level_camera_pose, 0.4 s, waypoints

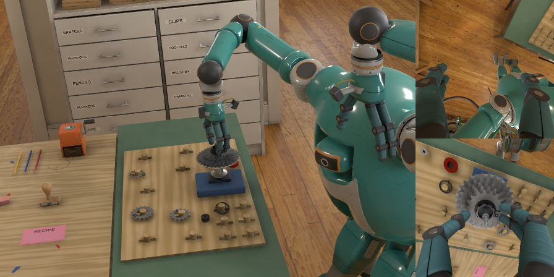R -42 928 1699, 1 100 -3, 44 -3 -90, 51, tips 0 -35 146, 12 34 147, -12 34 147. L 269 622 1127, 0 100 0, -42 0 91, 126, tips 0 75 145, 12 -74 147, -12 -74 147. Base. Camera 1092, -3 47 88, 100 7 0
R490732675501600497544497410051t500500500i500500500m500500500 L567655532500600500458500591126t500500500i500500500m500500500 B500500500

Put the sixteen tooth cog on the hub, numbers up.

R483720671501600497550497413073t500490499i500511500m500511500
